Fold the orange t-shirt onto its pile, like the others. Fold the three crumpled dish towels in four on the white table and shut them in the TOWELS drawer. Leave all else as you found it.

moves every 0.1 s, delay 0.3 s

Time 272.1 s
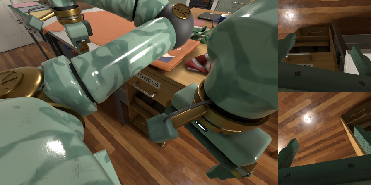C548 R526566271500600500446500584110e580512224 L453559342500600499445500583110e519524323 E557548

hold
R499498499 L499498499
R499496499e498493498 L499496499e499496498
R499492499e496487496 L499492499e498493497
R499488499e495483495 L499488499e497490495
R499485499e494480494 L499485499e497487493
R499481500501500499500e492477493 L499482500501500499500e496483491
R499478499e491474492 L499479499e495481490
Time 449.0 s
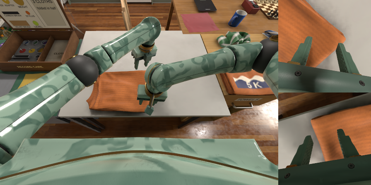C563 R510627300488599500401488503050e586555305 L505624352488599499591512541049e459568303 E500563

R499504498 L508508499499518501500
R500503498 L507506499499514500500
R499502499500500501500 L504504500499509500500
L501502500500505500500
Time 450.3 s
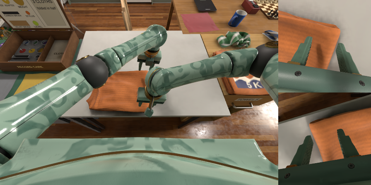C563 R509630299486599500401486503050e586558304 L511630351486599500599514499049e466566301 E500563

Re500507509 Le493518508
R500499499e499507509 L501500499e494518509
Re499506509 Le494516508
R500500500e499505508 L500500500e496513507
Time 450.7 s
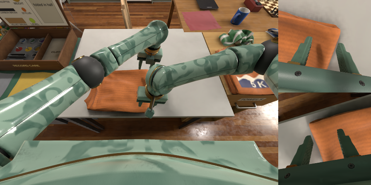C563 R509624296486599500401486503050e587555304 L510624349486599500599514499049e462567302 E500563

R500500499e499504505 L500500499e497509505
Re499503503 Le499505503
hold
hold
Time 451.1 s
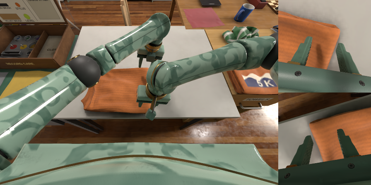C563 R509616293486599500401486503050e587550304 L510616346486599500599514499049e460567302 E500563

hold
L500500500
hold
R501502500 L501501500
R503505500 L503504500
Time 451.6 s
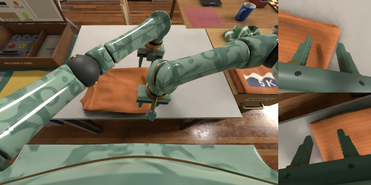C563 R509615292486599500401486503050e587549305 L510615345486599500599514499049e460566302 E500563

R505508499 L505508500
R505512499 L506511501
R504514500 L504514501
R503515500 L502515500
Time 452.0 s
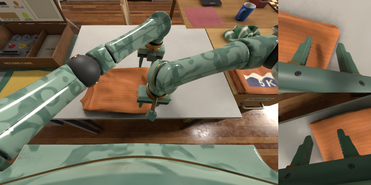C563 R510616293486599500401486503050e588550304 L511616345486599500599514499049e460566302 E500563

R501516500 L500515500
R500516499 L500516500
R500514499 L500515500
R500511500 L500511499
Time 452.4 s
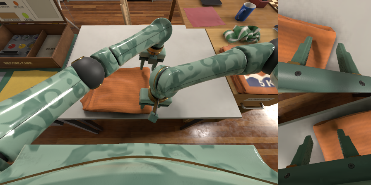C563 R511621292486599500401486503050e589554302 L513621345486599500599514499049e463567301 E500563

R500507500 L500506499
L499503500
R500501499
hold
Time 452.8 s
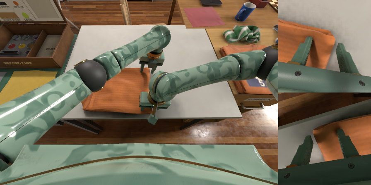C563 R511628292486599500401486503050e589558301 L513627345486599500599514499049e464569299 E500563

hold
hold
hold
hold
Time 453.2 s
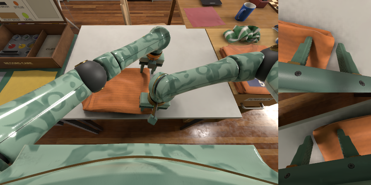C563 R511628292486599500401486503050e589559301 L513628346486599500599514499049e465569299 E500563

hold
L500500499
R500501500 L500501499
R500502500 L500502499
R500503499 L500503500
R500503499 L500503500
R500502500 L500502500
R500502500 L500502499
R500502500 L500502499
